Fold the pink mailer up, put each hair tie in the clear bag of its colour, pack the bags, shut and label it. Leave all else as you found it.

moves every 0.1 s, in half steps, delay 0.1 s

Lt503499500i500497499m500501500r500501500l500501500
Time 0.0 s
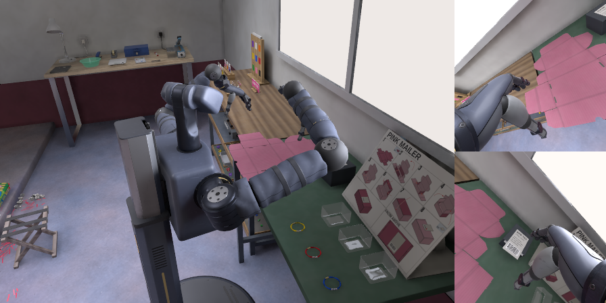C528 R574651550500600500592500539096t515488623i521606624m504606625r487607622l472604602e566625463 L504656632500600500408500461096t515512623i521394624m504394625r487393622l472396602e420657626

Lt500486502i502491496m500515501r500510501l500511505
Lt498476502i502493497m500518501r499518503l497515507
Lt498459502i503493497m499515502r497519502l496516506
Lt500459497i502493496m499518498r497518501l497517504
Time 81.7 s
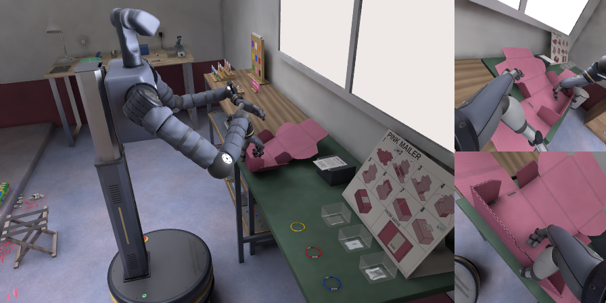C528 R515701596476596486582528549050t515514625i524579625m506579625r490541564l478540559e486659513 L515678657486551415402505518096t515537606i521370607m504369608r488369605l469375583e421665692

L514508515485478525500
L514508515485478525500
L514510515485478525500
L513512513483478526500
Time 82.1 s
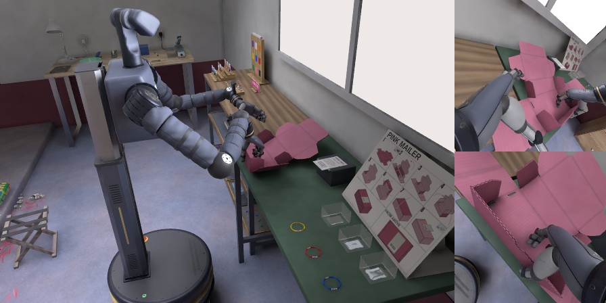C528 R515701596476596486582528549050t515514625i524579625m506579625r490541564l478540559e486659513 L518679660493539408401486502096t515537606i521370607m504369608r488369605l469375583e419665693

L513510513484478528500
L513510513486478527500
L513510513485480525500
L511508510487482522500
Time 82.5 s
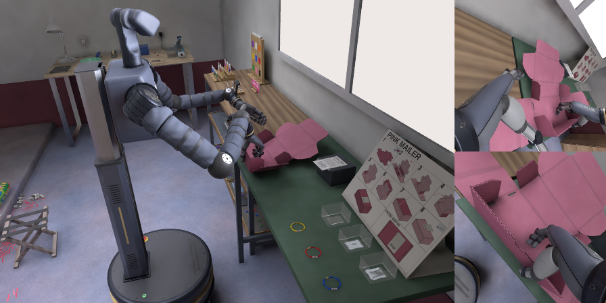C528 R515701596476596486582528549050t515514625i524579625m506579625r490541564l478540559e486659513 L520680663501527404407466489096t515537606i521370607m504369608r488369605l469375583e418665693

L509504507
hold
L503502501500500500500
hold
L509504499499498505500
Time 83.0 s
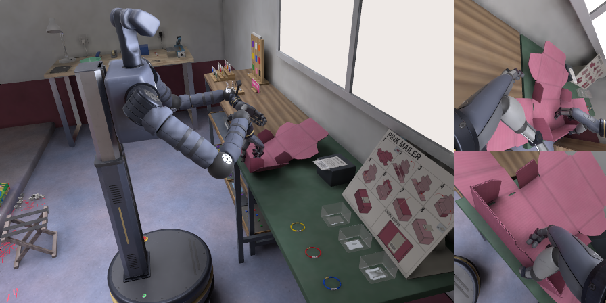C528 R515701596476596486582528549050t515514625i524579625m506579625r490541564l478540559e486659513 L521680663504525403409461486096t515537606i521370607m504369608r488369605l469375583e417665694

L519504496495494519500
L527504491492492530500
L531504489493492535500
L531504489493490535500
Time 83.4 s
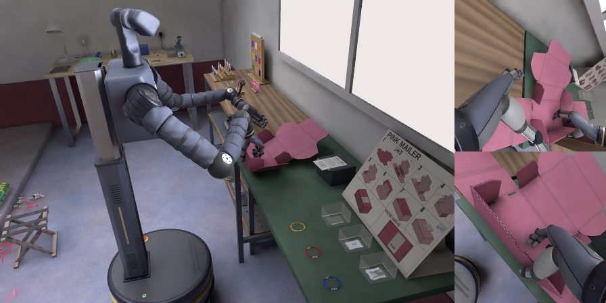C528 R515701596476596486582528549050t515514625i524579625m506579625r490541564l478540559e486659513 L524681662505522403417447484096t515537606i521370607m504369608r488369605l469375583e423662694

L532504490492490533500
L532504490492490533500
L531504489493490535500
L529504487495490534500
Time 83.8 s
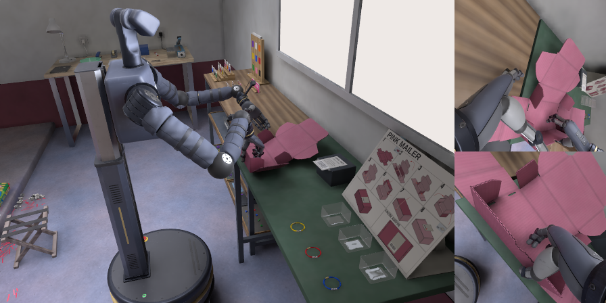C528 R515701596476596486582528549050t515514625i524579625m506579625r490541564l478540559e486659513 L531681659507518402435426482096t515537606i521370607m504369608r488369605l469375583e432659693

L530506480494492529500
L531508470493492527500
L531512458494492525500
L530512449495492522500
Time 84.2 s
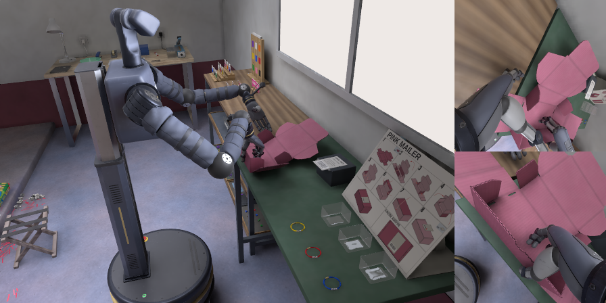C528 R515701596476596486582528549050t515514625i524579625m506579625r490541564l478540559e486659513 L537682654510515402454413482096t515537606i521370607m504369608r488369605l469375583e440657689

L527512449496494516500
L522508452497494511500
L517508455
L515504458e512500488
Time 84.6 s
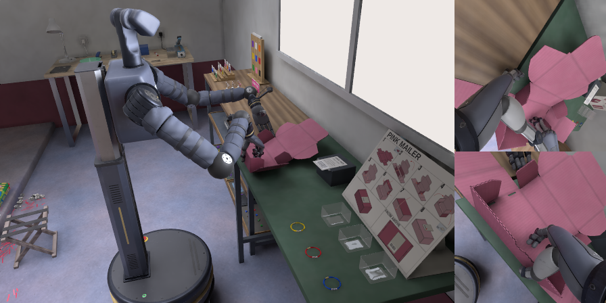C528 R515701596476596486582528549050t515514625i524579625m506579625r490541564l478540559e486659513 L541683643513514402465408482096t515537606i521370607m504369608r488369605l469375583e445658684

L509502464
L502502468503502493500
L495502475507506484500
L487500482510508478500i501500500
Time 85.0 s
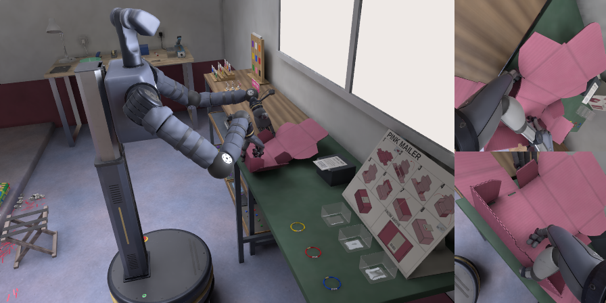C528 R515701596476596486582528549050t515514625i524579625m506579625r490541564l478540559e486659513 L542684635513515402461410481096t515537606i520370607m504369608r488369605l469375583e445659683

L481498488511510472500
L480498491511510475500
L490498495505506485500
L501500497501502495500i502501501
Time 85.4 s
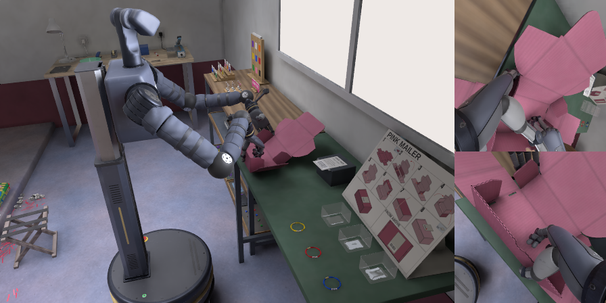C528 R515701596476596486582528549050t515514625i524579625m506579625r490541564l478540559e486659513 L537683633510521403445420477096t515537606i520369606m504369608r488369605l469375583e439661685

L504502500500500500500
Li502502501
Li502502501
L499504498503502493500
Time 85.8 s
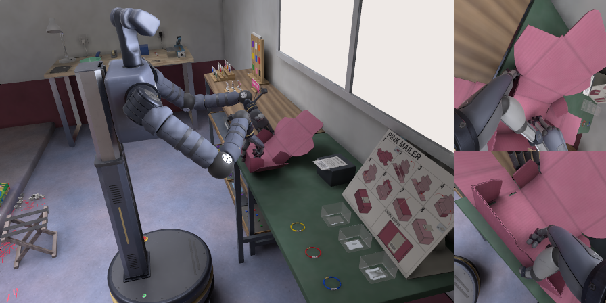C528 R515701596476596486582528549050t515514625i524579625m506579625r490541564l478540559e486659513 L537683633510521403444420477096t515537606i521370607m504369608r488369605l469375583e439661685

L490508495510506482500i502501501
L481510492516510472500
L478512490518510468500
L478512490518510468500
